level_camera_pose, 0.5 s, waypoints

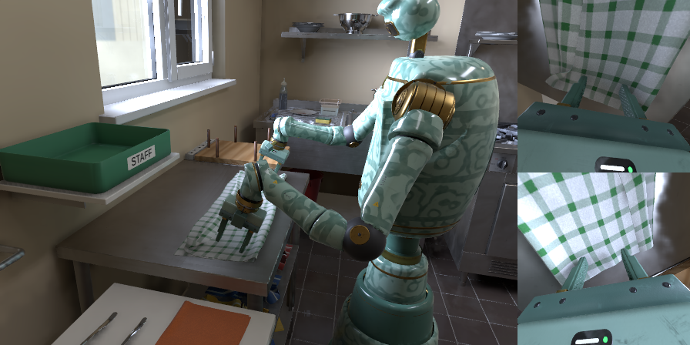R 41 516 1434, -34 94 7, -91 -35 23, 61. L -60 516 876, -33 94 9, 91 34 -23, 59. Base. Camera 1413, 1 34 94, 100 -3 0
R510629609466594507409465523061 L485629469467594509591534477059 B500500500

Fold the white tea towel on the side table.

R519629606467594507409466523061 L491629468467594509591534477060
